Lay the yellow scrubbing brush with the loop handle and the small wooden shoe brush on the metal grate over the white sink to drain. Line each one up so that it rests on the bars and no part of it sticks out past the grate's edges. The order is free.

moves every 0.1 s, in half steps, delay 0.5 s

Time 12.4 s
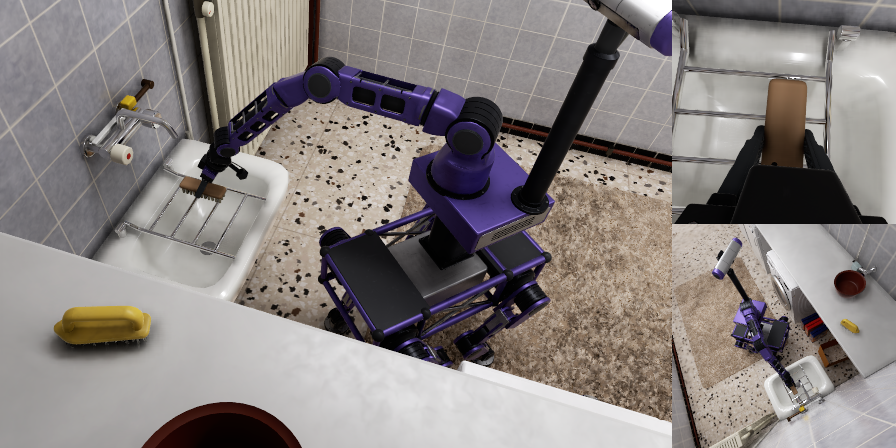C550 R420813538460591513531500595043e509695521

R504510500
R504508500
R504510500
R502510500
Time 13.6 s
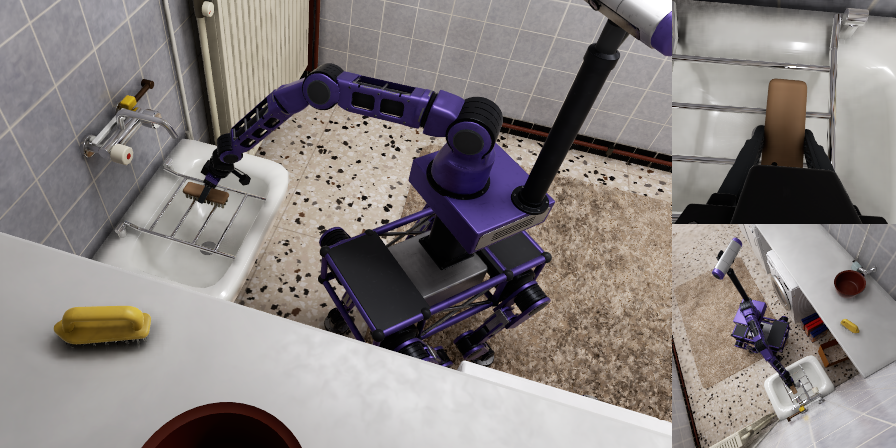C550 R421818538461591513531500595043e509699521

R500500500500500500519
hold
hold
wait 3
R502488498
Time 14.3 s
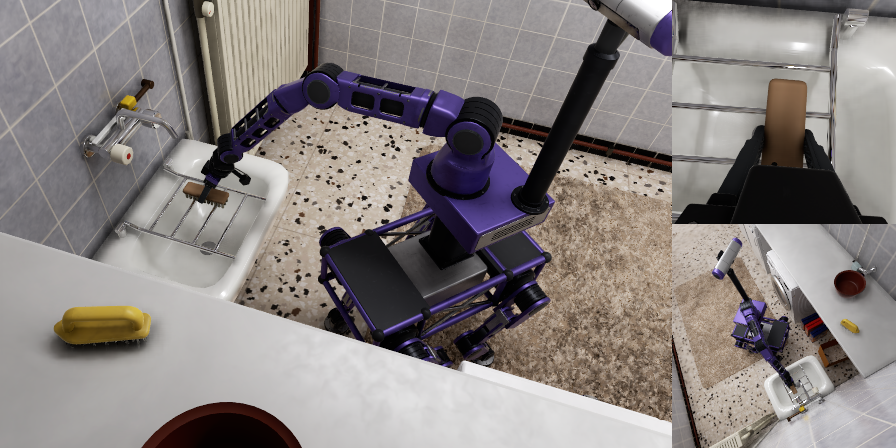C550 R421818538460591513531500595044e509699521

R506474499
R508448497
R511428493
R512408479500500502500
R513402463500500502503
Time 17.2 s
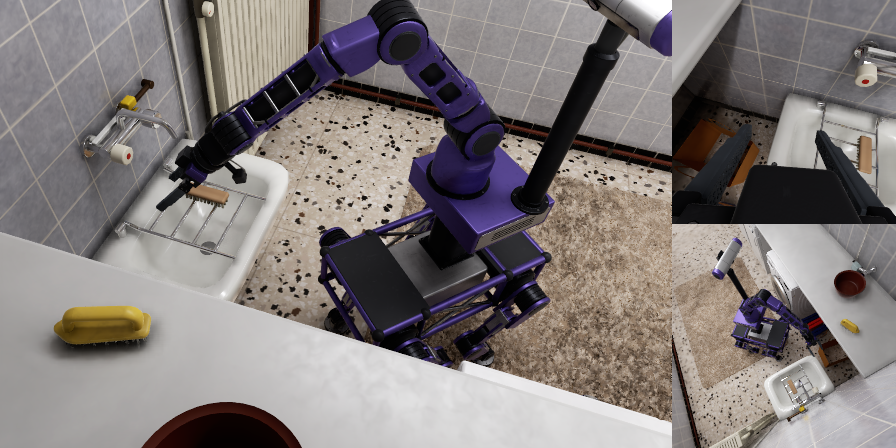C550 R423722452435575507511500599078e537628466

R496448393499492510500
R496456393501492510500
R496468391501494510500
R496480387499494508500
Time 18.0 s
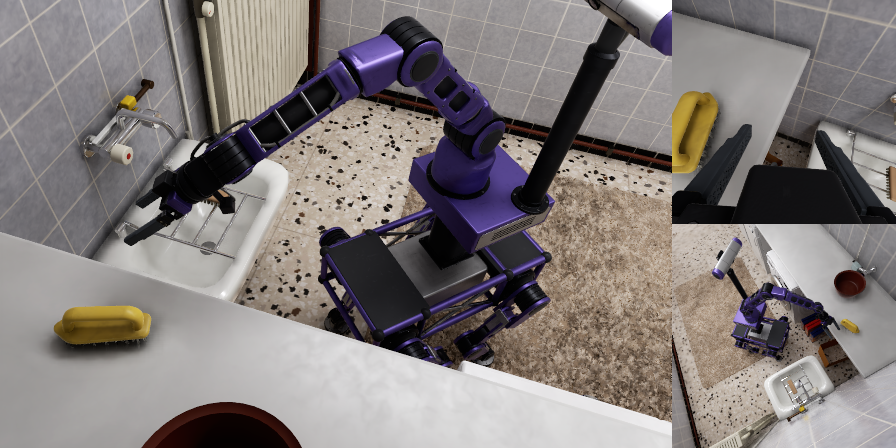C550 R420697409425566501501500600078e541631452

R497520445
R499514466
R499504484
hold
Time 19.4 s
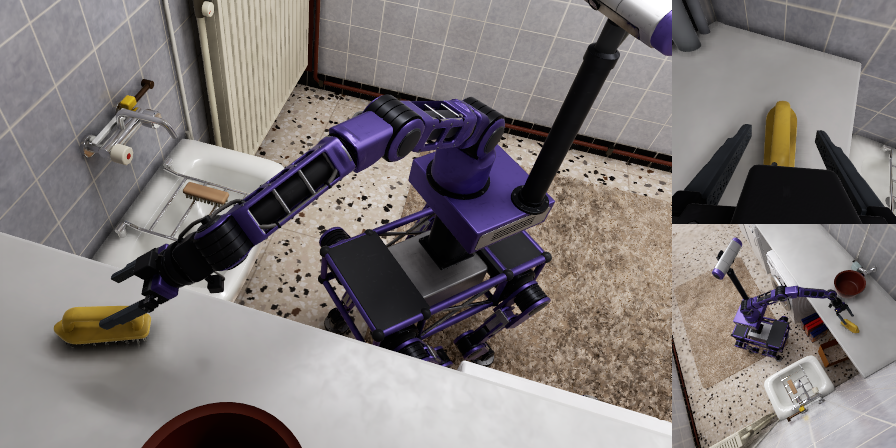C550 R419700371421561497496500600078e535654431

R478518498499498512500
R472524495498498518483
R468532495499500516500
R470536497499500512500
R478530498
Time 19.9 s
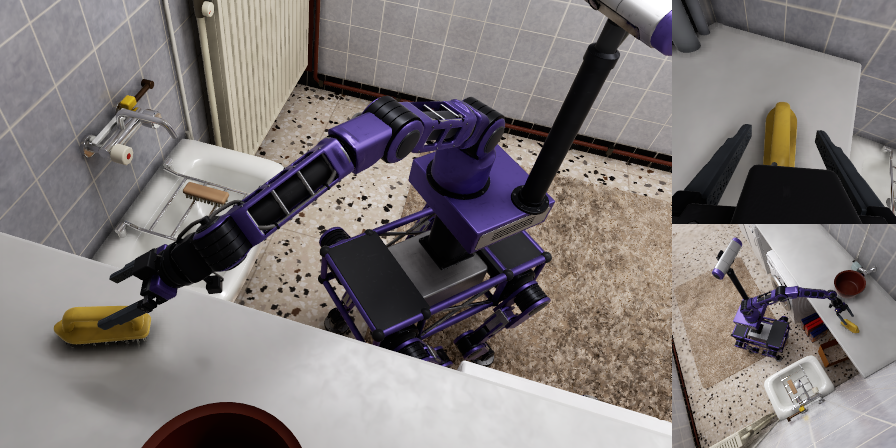C550 R418701371420560497496500600078e534655431

R486522499
R492510501
R498506500
hold
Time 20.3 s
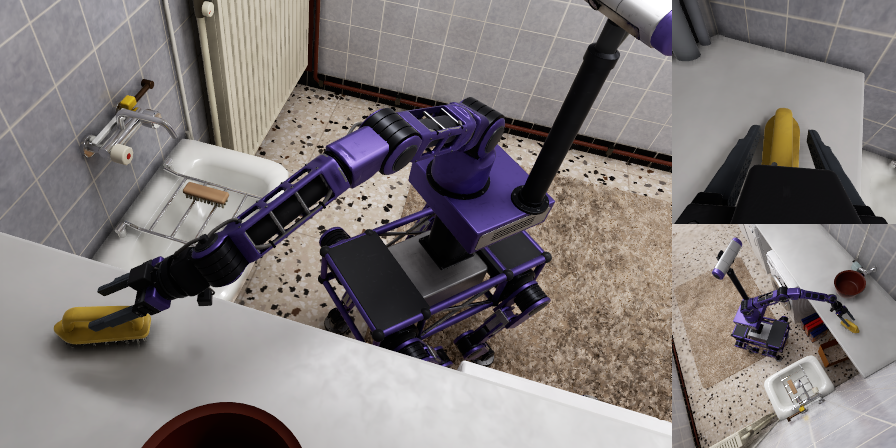C550 R412707371414552496495500600057e534659429

R500500500500500500460
R500500500500500500460
R500500500500500500460
R500500500500500500460
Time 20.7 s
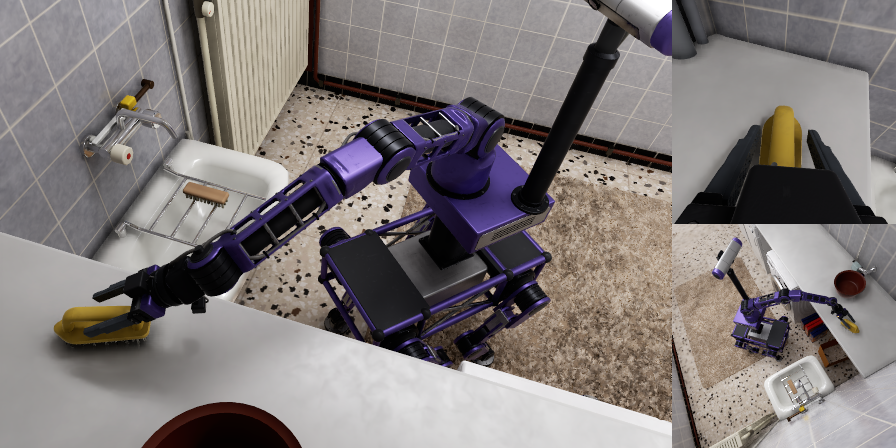C550 R409711371414550496495500600057e532664427

R500500500500500500473
hold
R500498500
R500492500
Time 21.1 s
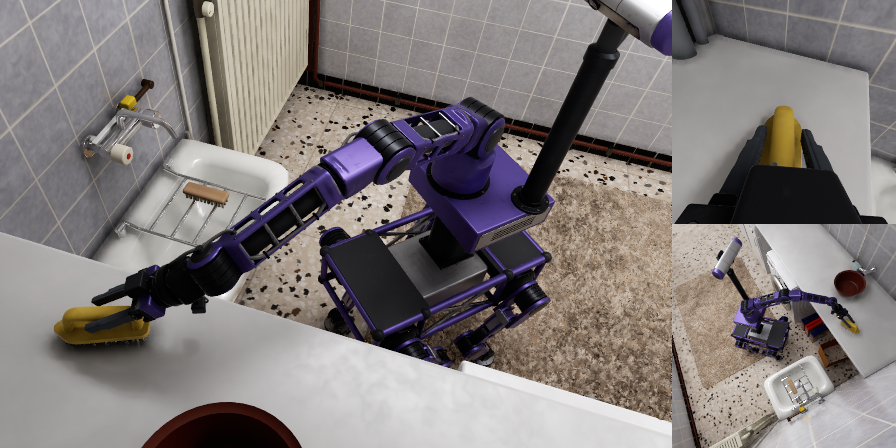C550 R409711370414550496495500600035e532664427

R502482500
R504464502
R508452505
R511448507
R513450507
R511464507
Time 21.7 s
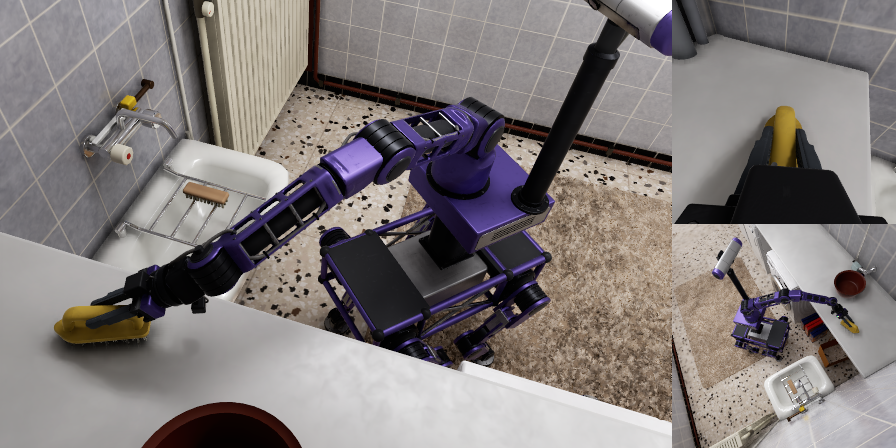C550 R409710370414550496495500600026e532664427

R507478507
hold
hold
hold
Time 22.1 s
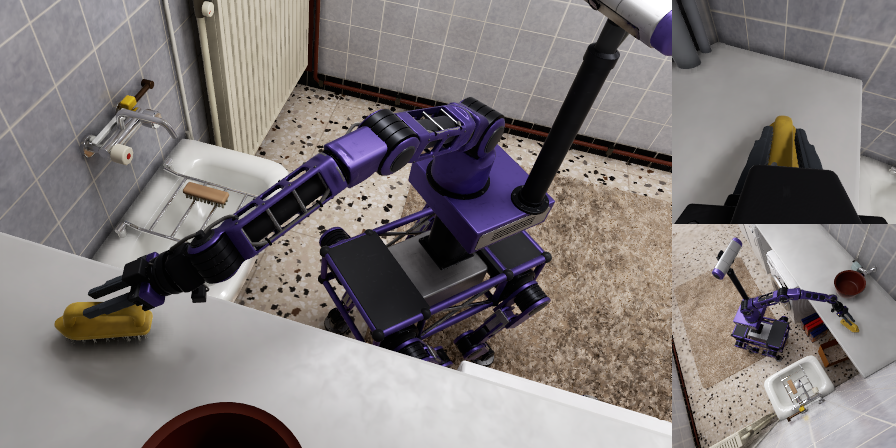C550 R411701371413550496495500600027e534659429

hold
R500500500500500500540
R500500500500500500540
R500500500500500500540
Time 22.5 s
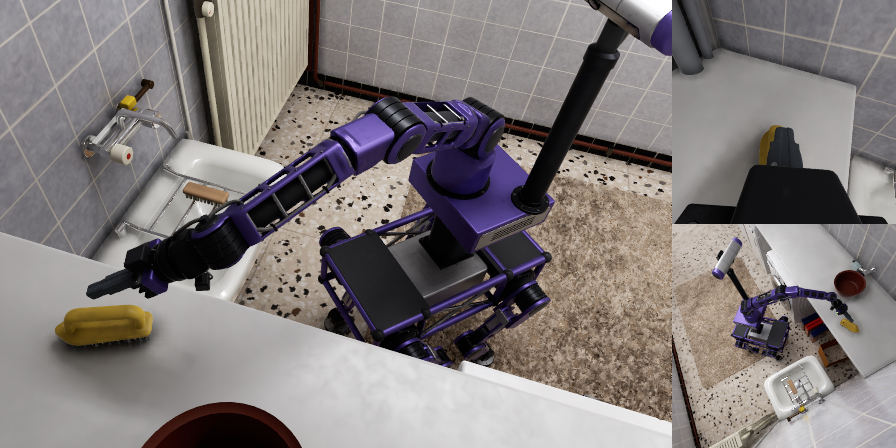C550 R412696373414550496495500600000e535654430

R500500500500500500537
hold
hold
hold
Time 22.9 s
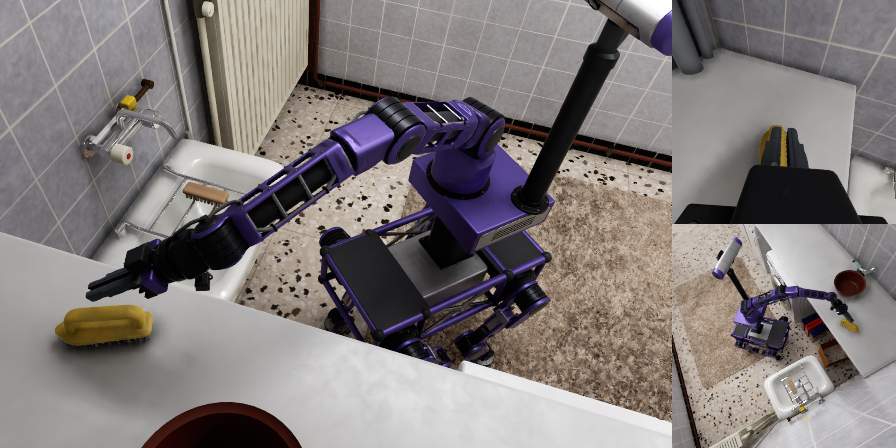C550 R412696373414550496495500600014e535654430

R498508498
R494518495500498500500
R491534491500494500500
R489546489500492500500
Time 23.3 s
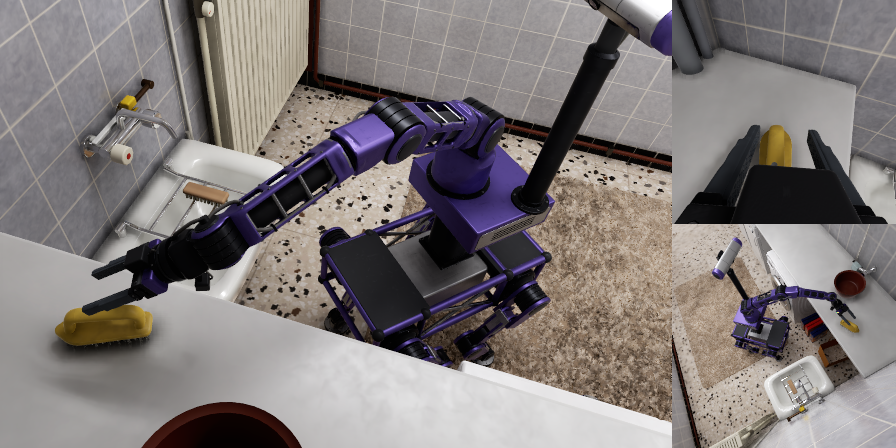C550 R412696373414550496495500600058e535654430

R489552491
R488548495
R492536497
R498524498
R500512498
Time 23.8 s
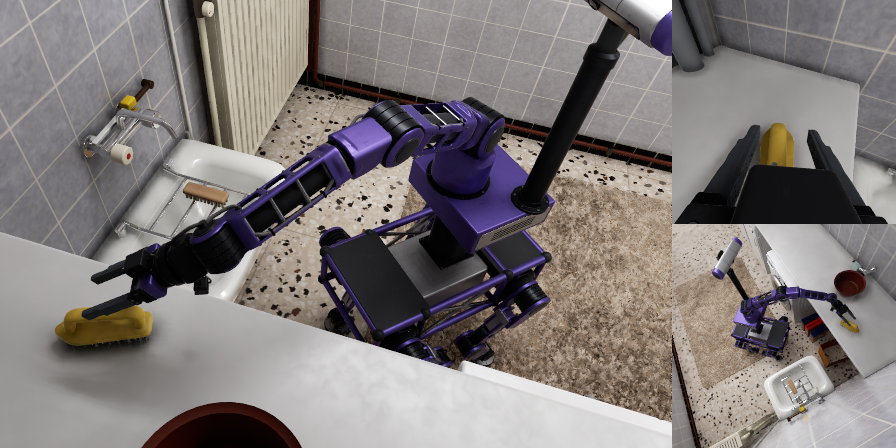C550 R411699372414550494493500600058e534656430

hold
hold
R500498502500500500460
R500500500500500500460
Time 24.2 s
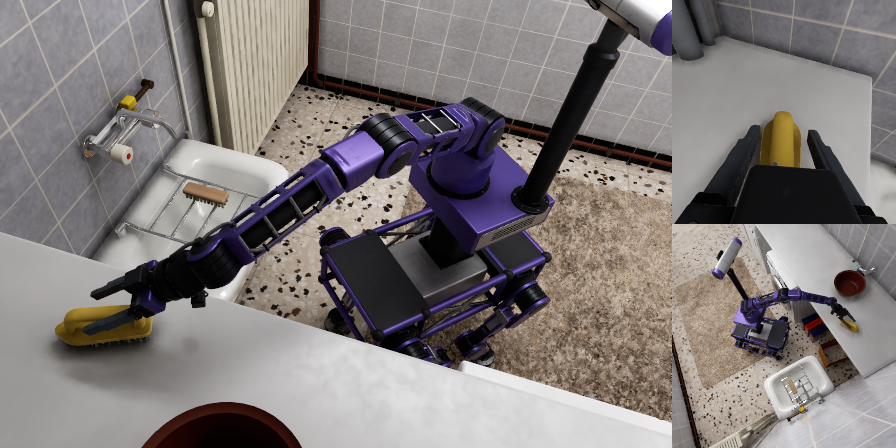C550 R409709370414550492491500600058e532662428

R500500500500500500460
R500500500500500500460
hold
hold
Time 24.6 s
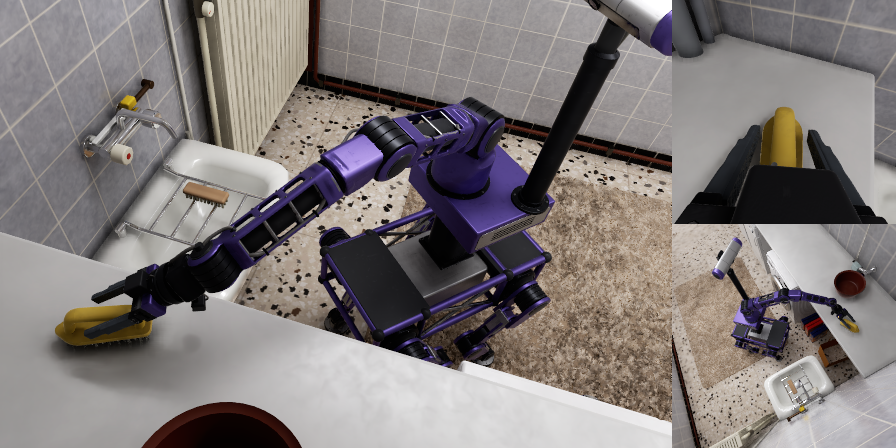C550 R409711370414550492491500600058e532663428

hold
R500492500
R502482500
R504464502
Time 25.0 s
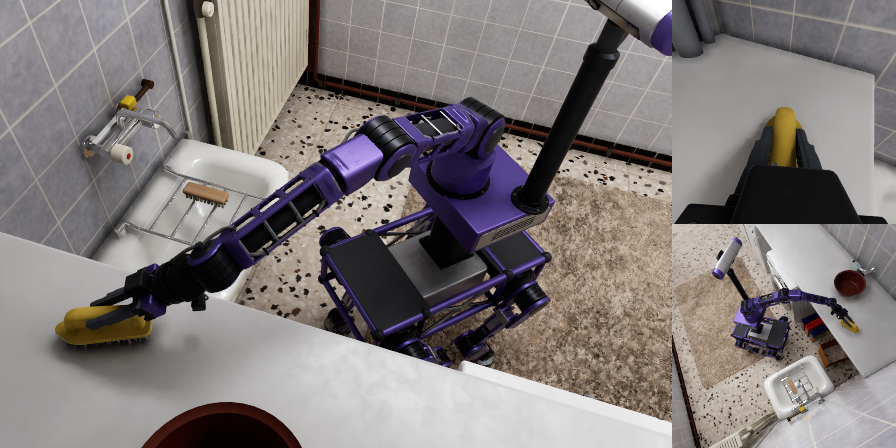C550 R409711370414550492491500600026e532662428

R506452505
R511446507
R513450507
R511462507
R508478505
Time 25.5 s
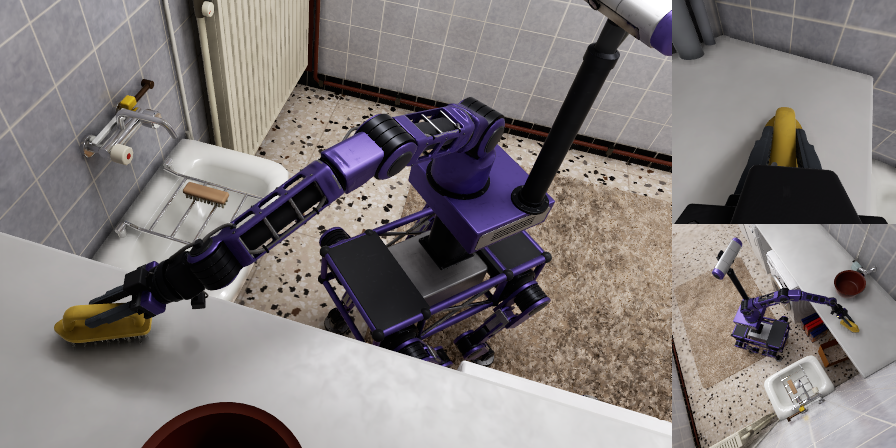C550 R409708370414550492491500600026e532662428

R504490502
hold
hold
hold
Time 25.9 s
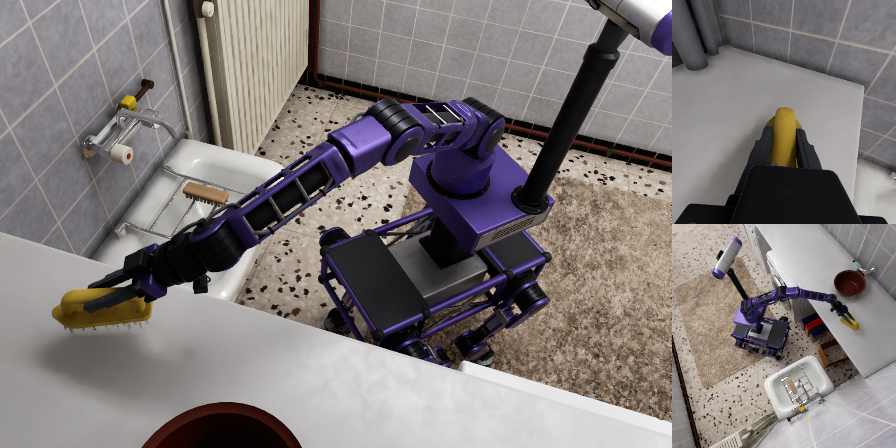C550 R411698372414550492491500600026e535655430

R501498510
R504498526
R505498551
R507500571
R509500593500504500500
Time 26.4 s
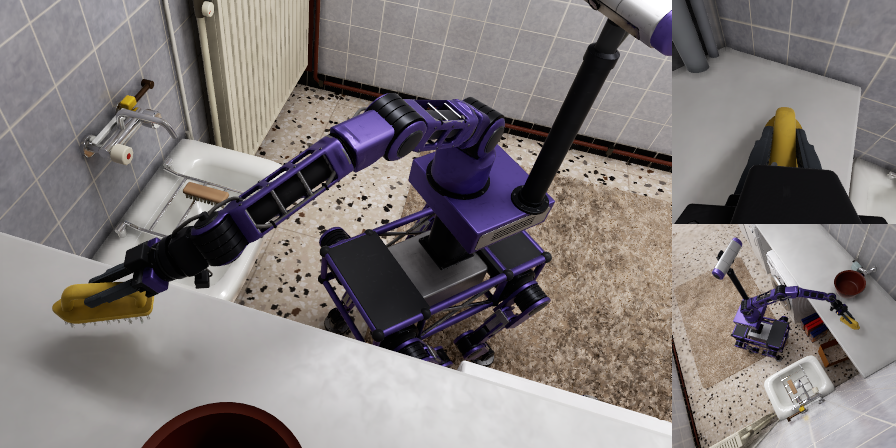C550 R412696372414550492491500600026e536653431

R512502606500506500500
R512504612502506500500
R509508615502508500500e528460527
R510514613500510498500e524470518
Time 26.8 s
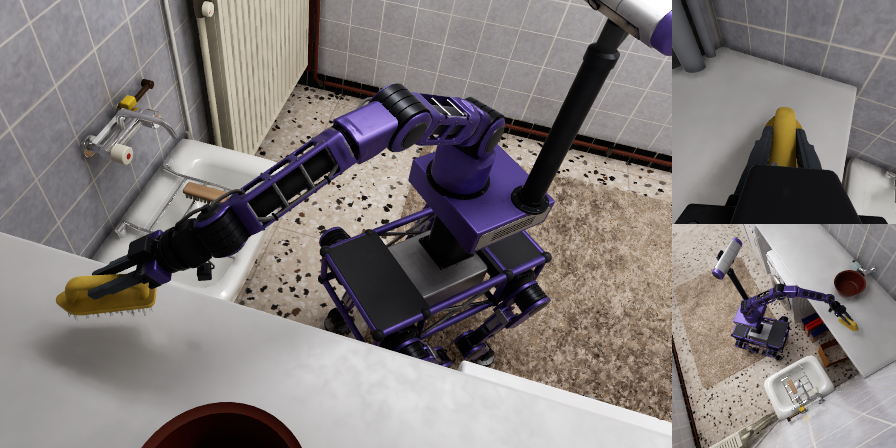C550 R413696378414550492491500600026e538648434

R508522613500510498500e524482502
R508532607500508500500e524498478
R506544609502508500500
R506554605502510500500
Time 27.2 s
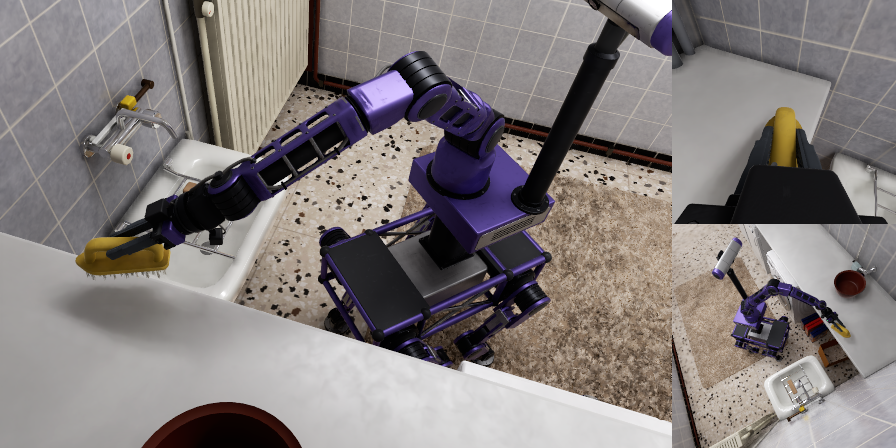C550 R415696399413550494494500600026e545636439

R505558599502510500500
R501558595500510500500
R501564597500510500500
R502570591500510502500
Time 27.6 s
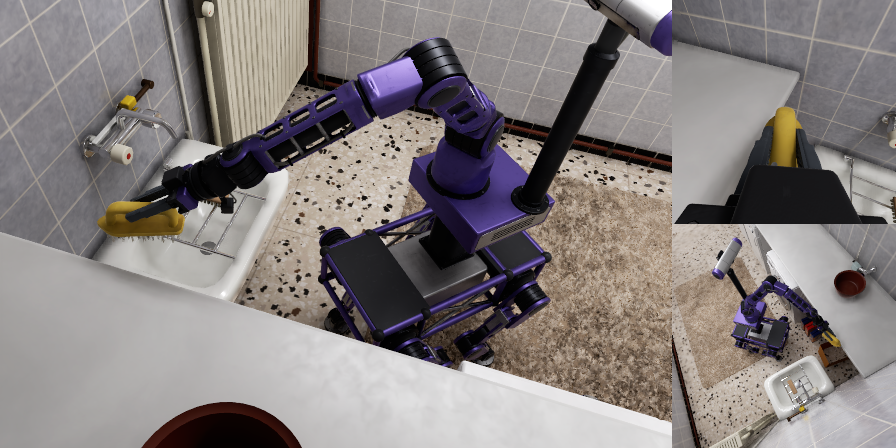C550 R417701424413550500500500600026e551632439

R502574589502510502500e467592465
R500574588502510500500e460588478
R500576586500508500500e457584490
R500580584500508500500e454582500
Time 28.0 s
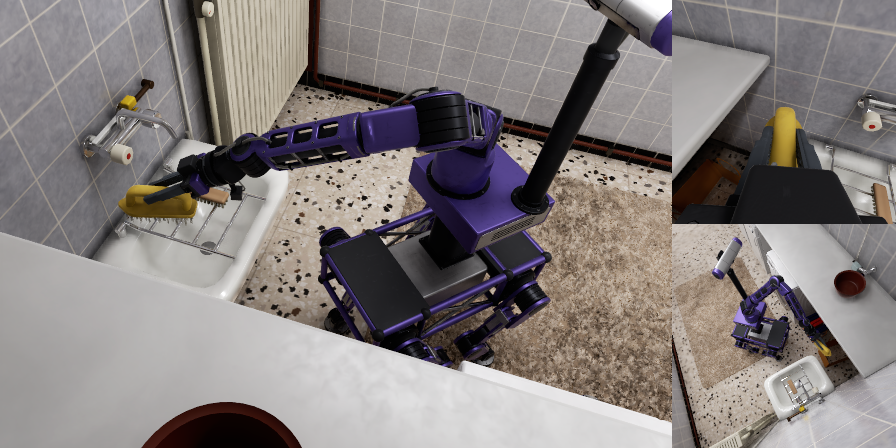C550 R419713445414551506507500600026e552645424

R500584584500508500500e453584506
R499582580500510500500e455584512
R499582576500510500500e461584514
R497586574500508500500
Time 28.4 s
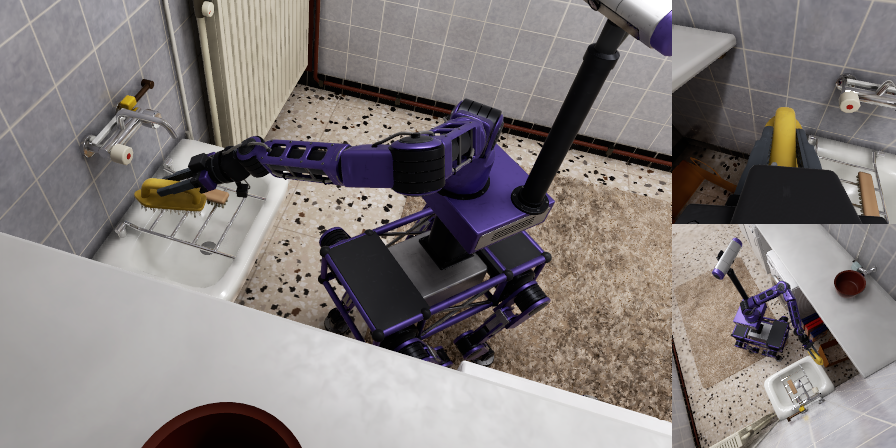C550 R419728464414550512513500599026e545664417

R497588574500508500500
R495590572500510500500
R494590566500508500500e468586537
R492594566500508500500e474592540
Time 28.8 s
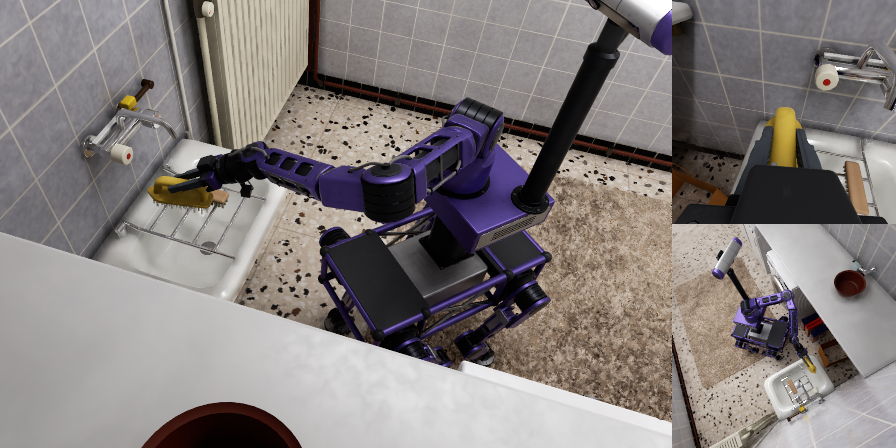C550 R419745482415550517519500598026e535682418

R492594560500506500500e480590542
R489596551500506500500
R486592541
R486580525
